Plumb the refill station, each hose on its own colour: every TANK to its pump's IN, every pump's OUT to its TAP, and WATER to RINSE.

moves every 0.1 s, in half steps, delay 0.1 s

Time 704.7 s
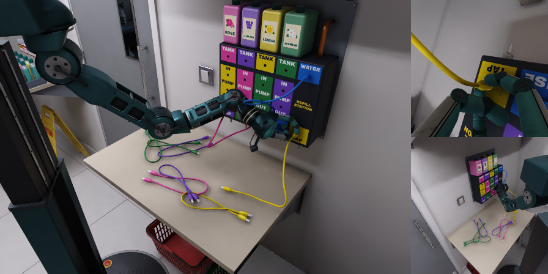C535 R574646454592539503505481598022t500529606i515509650m490506648e461630452

R528504543
R522504539500498498500
hold
hold
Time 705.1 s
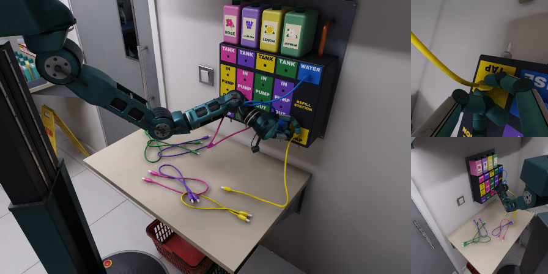C535 R575646454592538505503480598022t500530606i515509650m490506648e461630452

hold
hold
hold
hold
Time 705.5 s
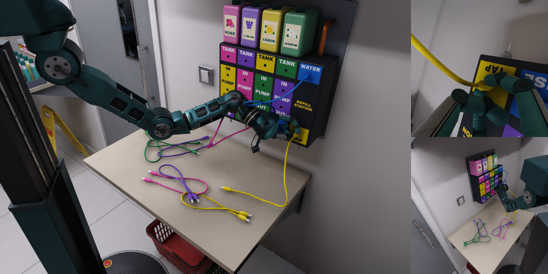C535 R575646454592538505503480598022t500530606i515509650m490506648e461630452

R512502523500504498500
R502502509502508498500
R498500502
R494500499500508500500
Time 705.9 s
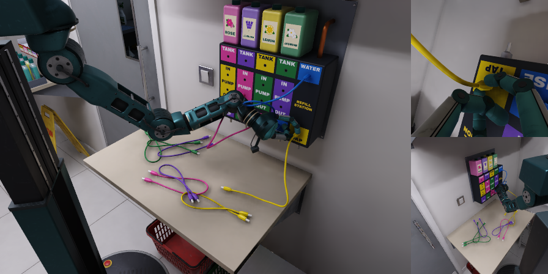C535 R574646454593538504505479598023t500529606i515508650m489506649e459632452

R496500497
hold
R498500498
R498500498
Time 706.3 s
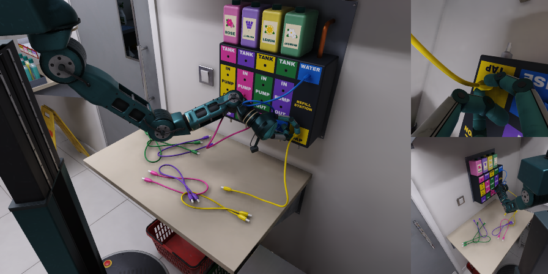C535 R574646454593537503506479598023t500530606i515508650m489506649e459632452

Ri495497496m503498496
Ri512507498m489506498
Ri511506497m489506498
Ri511506497m489506497
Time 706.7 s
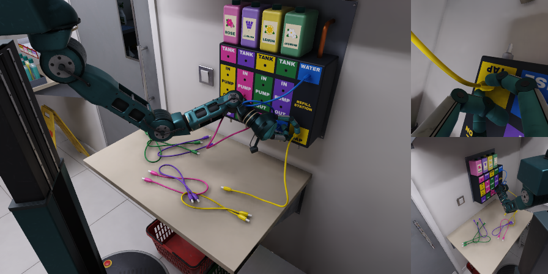C535 R574646453593537502507479597033t500530606i522512648m482510647e459632451

R501498504i504503502m491505502
Ri499499504m497502504
Ri497498504m501499505
Ri496498502m503498503
